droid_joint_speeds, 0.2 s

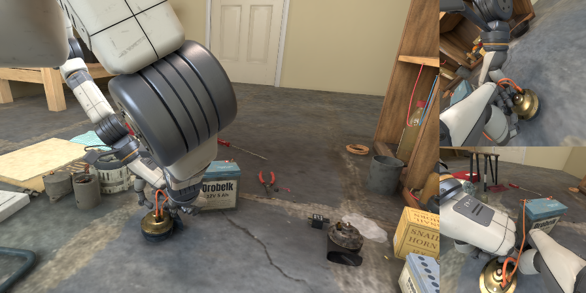R joints 28 21 -96 70 17 -10 64, 264 57 45, -31 35 -88, 82 57 -6, 0, tips 9 51 120, 18 47 124, 6 45 63, -10 43 56, -22 41 51. L joints 2 41 -73 93 -26 -24 60, 233 76 49, 3 -3 -100, -75 66 -4, 5, tips 17 -32 107, 18 -62 107, 7 -43 74, -10 -40 66, -21 -39 59. Torso joints 20. Camera 116 -474 441, 43 83 -37, 89 -44 4

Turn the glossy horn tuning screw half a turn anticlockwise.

[0.00, 0.00, 0.00, -0.01, 0.00, 0.01, 0.00, 1.00, 0.000, 0.000, 0.000, 0.000, 0.000, 0.000, 0.000, 0.000, 0.000, 0.000, 0.000, 0.000, 0.000, 0.000, 0.000, -0.37, -0.12, 0.32, 0.13, -0.41, -0.44, 0.49, 0.92, 0.000, 0.000, 0.000, 0.000, 0.000, 0.000, 0.000, 0.000, 0.000, 0.000, 0.000, 0.000, 0.000, 0.000, 0.000, 0.001]
